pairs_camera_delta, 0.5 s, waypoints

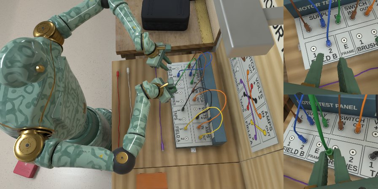R 152 -25 1053, 66 -6 75, 49 79 -37, 12. L 128 -143 1079, 60 40 70, -39 90 -18, 26. Base. Camera 1109, -8 -39 -92

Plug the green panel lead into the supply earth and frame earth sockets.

R: position x=+28 y=-42 z=+43 rotation rx=+0.5 ry=+1.0 rz=+1.6 grip=-12 | L: position x=-80 y=-62 z=+38 rotation rx=+11.8 ry=-5.8 rz=+10.8 | base forward=+0 left=+0 turn_left=+0.0
